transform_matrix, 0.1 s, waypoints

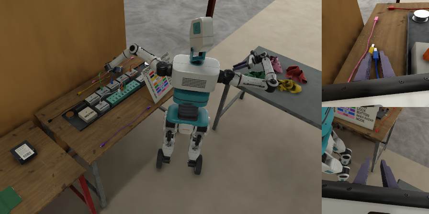R 362 -343 223, 14 75 -65, 98 -18 0, 31. L 417 675 22, 79 -16 -59, -20 -98 0, 25. Base. Camera -1443 93 1496, 69 7 -72, 14 -99 5
right matrix: 0.114 0.984 0.136 0.362 0.636 -0.177 0.751 -0.343 0.763 0.001 -0.646 0.223; gripper: 0.031
left matrix: 0.576 -0.195 0.793 0.417 -0.115 -0.981 -0.158 0.675 0.809 0.000 -0.588 0.022; gripper: 0.025
base: 0.000 0.000 0.000

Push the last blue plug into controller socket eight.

right matrix: 0.100 0.985 0.140 0.361 0.633 -0.172 0.755 -0.344 0.768 0.013 -0.641 0.222
left matrix: 0.577 -0.194 0.793 0.423 -0.115 -0.981 -0.156 0.673 0.809 -0.002 -0.588 0.013
